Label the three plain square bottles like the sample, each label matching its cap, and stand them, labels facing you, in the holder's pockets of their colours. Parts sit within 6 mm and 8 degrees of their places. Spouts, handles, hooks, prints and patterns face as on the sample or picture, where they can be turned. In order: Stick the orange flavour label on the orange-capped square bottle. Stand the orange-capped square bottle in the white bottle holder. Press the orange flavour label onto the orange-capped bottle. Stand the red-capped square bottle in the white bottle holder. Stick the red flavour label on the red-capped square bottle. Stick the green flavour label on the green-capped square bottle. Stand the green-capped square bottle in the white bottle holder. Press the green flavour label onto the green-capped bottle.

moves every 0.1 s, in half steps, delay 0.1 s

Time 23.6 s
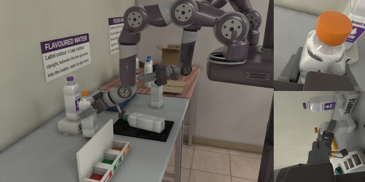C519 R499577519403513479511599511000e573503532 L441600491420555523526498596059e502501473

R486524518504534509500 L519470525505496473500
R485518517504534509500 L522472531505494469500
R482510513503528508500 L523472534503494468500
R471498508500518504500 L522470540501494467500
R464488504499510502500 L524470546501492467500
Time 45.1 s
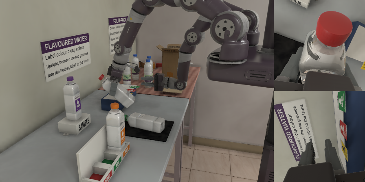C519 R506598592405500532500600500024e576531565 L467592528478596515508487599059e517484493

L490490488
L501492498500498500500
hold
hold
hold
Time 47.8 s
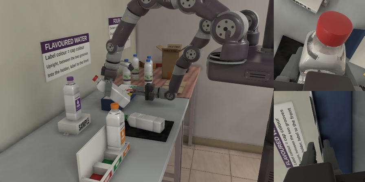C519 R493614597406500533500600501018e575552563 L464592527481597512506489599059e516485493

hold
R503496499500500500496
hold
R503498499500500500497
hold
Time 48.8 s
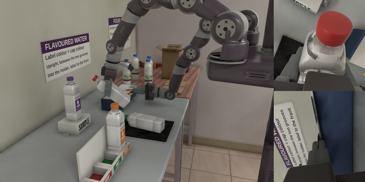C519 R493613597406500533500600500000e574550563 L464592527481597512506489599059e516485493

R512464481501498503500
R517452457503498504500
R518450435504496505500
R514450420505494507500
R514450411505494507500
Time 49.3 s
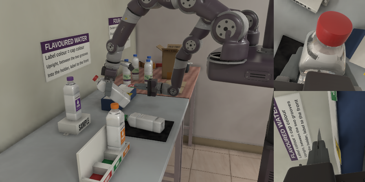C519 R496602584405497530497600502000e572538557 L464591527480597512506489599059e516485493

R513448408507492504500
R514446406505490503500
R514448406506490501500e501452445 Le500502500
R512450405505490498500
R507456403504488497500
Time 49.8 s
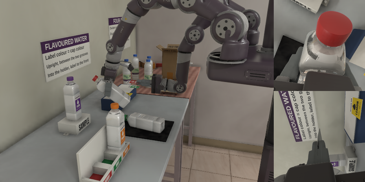C519 R499588558403496522497600507000e571523543 L464592527481597512506489599059e516485493

R502462400505488496500
R496470397505488494500
R491480399504486493500
R482488408502486492500
R473490421502488492500
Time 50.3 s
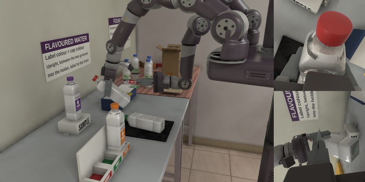C519 R497582531401502511503599510000e571514526 L464592526481597512506489599059e516485493

R466488449501492494500
R461484476500494496500
R468484493
R482488500
R494492499
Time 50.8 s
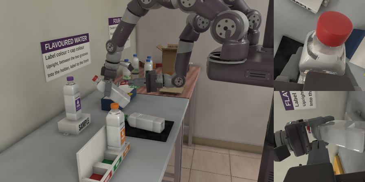C519 R487579524400505507506599511000e568511524 L464592527481597512506489599059e516485493

hold
R504496500
hold
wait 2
R504498502
R505498503
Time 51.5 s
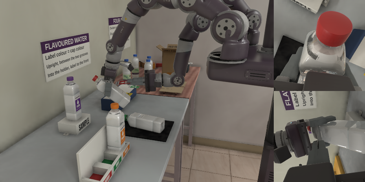C519 R487579524400505507506599511000e568510524 L464592526481597512506489599059e516485493

hold
hold
hold
R496500498
R489502495
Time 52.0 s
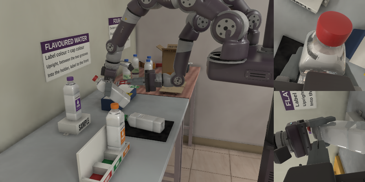C519 R487579524400505507506599511000e568511524 L464592526481597512506489599059e516485493

R485510495498500495500
R481518497498500486500
R484524501498502481500
R490528502497502480500
R494526504498500486500
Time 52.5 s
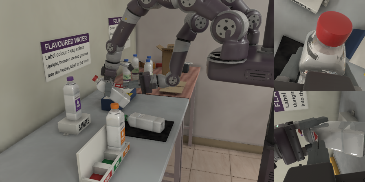C519 R481585523402518507518598509000e566511523 L464592526481597512506489599059e516485493

R495520504500500491500
R498512504
R502506501
L504492500
R504500500500500500507
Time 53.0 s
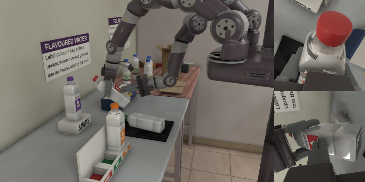C519 R480589524403522507522597509000e565513524 L464592526481597512505489599059e516485493

hold
hold
hold
hold
hold
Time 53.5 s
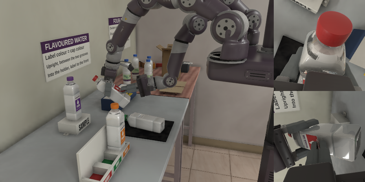C519 R480589524403522507522597509005e565513524 L464592526480597512506489599059e516485493

R504496502500500500510
hold
hold
R503498499
hold
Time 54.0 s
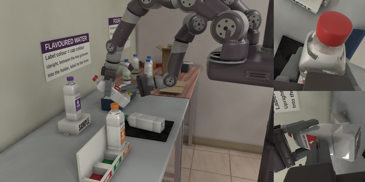C519 R480588524403521507522597509015e565513524 L464592526480597512506489599059e516485493

hold
hold
hold
R506502501
R509504500
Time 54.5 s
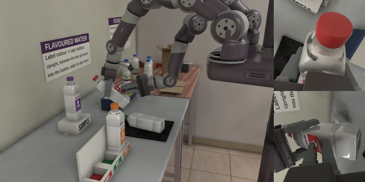C519 R480589524403521507522597509015e565513524 L464592526480597512506489599059e516485493

R509502500
hold
hold
R517508502501500507500
R532518503500500513500
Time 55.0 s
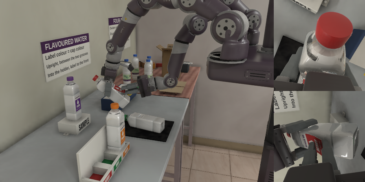C519 R482590524402519507520598509015e565515524 L464592527480597512506488599059e516485493

R538520501501498516500
R536514500502498519494
R527494500501498521500
R513470497502498523500
R483450498502498523500
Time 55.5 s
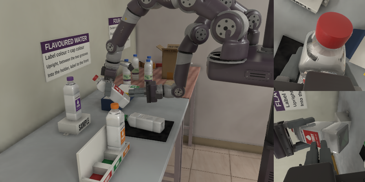C519 R489591524400502506502599510007e568524524 L464592527481597512506489599059e516485493

R456442498501498521500
R440446499502498519500
R437458499501498516500
R450478501499498511500
R468498502
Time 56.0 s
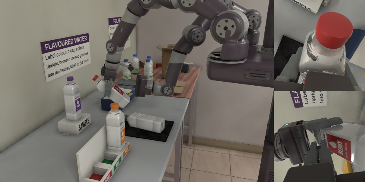C519 R473579523401486504486598511007e564527525 L464592527481597512506489599059e516485493

R488506501
R506510501
R521520502
R537532503
R546538503
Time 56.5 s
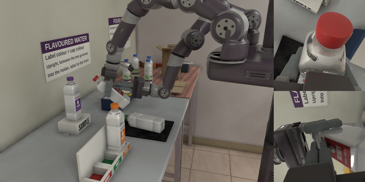C519 R475584524401485504485598511007e564531526 L464592526480597512506489599059e516485493

R548536502
R554520500
R559500499
R557490498
R549486496
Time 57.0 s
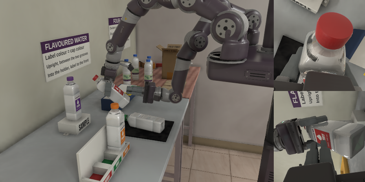C519 R489588523401486504486599511007e568530524 L464592526481597512506489599059e516485493

R530490498
hold
hold
hold
R515502505 L511490488499504502500
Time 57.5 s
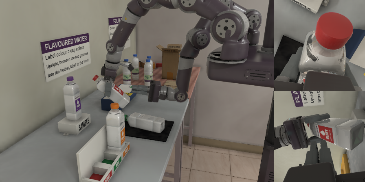C519 R492587523401486504486598511007e569529524 L464592527481597512506489599059e516485493

R526508515500502500500 L521486472499508502500
R531512540500504500500 L534480450498514504500
R533512566498508499517 L543474432498518508500
R531512590496510495500 L549470422497520510500
R523508604496510495500 L552466416496520512500
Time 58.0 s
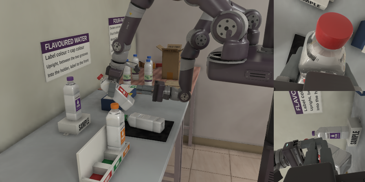C519 R499590537401488509489599510024e571530532 L472587511475596514521491597059e520474485

R522510610496510495500 L552464416495516513500
R521510609495510497500 L548462415494514512500
R520508611495512497500 L544464410494512512500
R521508609496512495500 L539466406496506512500
R521508608496512495500 L535470405504500506500
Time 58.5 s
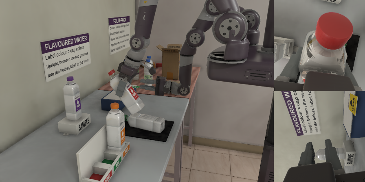C519 R505594568402492519493600506024e573530553 L484579487464592514534499594059e528461470

R521508609496512495500 L530472405512496504500
R521508609496512495500 L524478404516490504500
R521510608496512495500 L518482404518486505500
R521508605496510495500 L508490401517484506500
R520506598496510495500 L495496399514484512500
